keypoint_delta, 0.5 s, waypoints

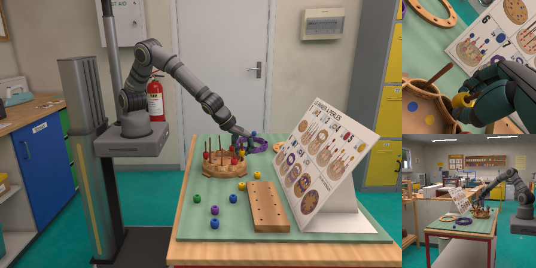R 140 405 930, 0 100 0, 100 0 -9, 17, tips 13 23 104, 21 54 106, 6 53 105. Base. Camera 495, -1 33 94, 100 3 0

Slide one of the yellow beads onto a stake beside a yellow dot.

R500517500514500499485500502t501509498i499495499m500496499 B500500500
